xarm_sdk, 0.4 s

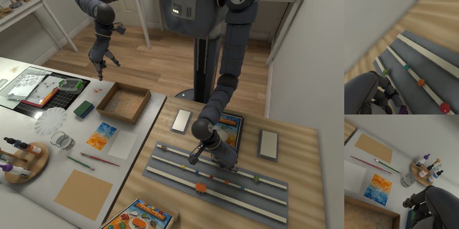R 481 -167 242, 0 0 -100, 100 0 0, 65, tips 15 -8 124, 15 99 126, 6 44 74, -10 40 66, -21 39 59. L 495 438 26, -1 3 -100, 9 -100 -3, 8, tips 18 -30 107, 18 -63 108, 7 -43 68, -10 -40 60, -21 -40 54. Base. Camera 726 445 705, -39 -41 -83, -60 79 -11
right.set_servo_cartesian([481.0, -166.9, 242.0, -179.8, 0.0, 90.2])
right.set_gripper_position(571)
right.move_thumb(15.1, -8.3, 124.2)
right.move_index(15.0, 99.0, 125.8)
right.move_middle(5.9, 43.5, 74.0)
right.move_ring(-9.8, 40.3, 65.8)
right.move_little(-21.1, 38.7, 59.4)
left.set_servo_cartesian([495.1, 437.9, 25.8, -178.5, 0.3, 4.9])
left.set_gripper_position(75)
left.move_thumb(17.6, -29.5, 106.7)
left.move_index(17.7, -62.6, 108.2)
left.move_middle(6.6, -43.3, 67.9)
left.move_ring(-9.7, -39.8, 59.9)
left.move_little(-21.2, -40.4, 54.3)
base.move(0.0, 0.0, 0.0)

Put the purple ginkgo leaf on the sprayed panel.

right.set_servo_cartesian([480.6, -166.7, 242.3, -179.8, 0.0, 90.1])
right.set_gripper_position(573)
right.move_thumb(14.9, -7.5, 124.5)
right.move_index(14.7, 102.7, 124.4)
right.move_middle(5.9, 43.5, 74.1)
right.move_ring(-9.9, 40.4, 65.2)
right.move_little(-20.9, 38.8, 59.5)
left.set_servo_cartesian([484.1, 433.2, 28.5, -178.7, 0.1, -29.7])
left.set_gripper_position(0)
left.move_thumb(17.6, -31.6, 104.7)
left.move_index(18.3, -57.3, 105.8)
left.move_middle(6.6, -43.8, 65.8)
left.move_ring(-9.7, -41.6, 57.9)
left.move_little(-21.1, -40.8, 52.6)
